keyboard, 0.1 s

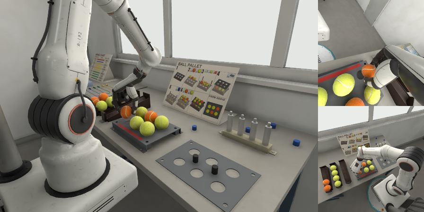R -179 347 835, 0 100 2, -97 0 23, 32, tips 22 30 177, 21 103 178, 9 64 89, -14 61 80, -31 60 72. Base. Camera 436, -2 37 93, 100 4 0

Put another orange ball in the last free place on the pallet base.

> d2 f6 s4 x15
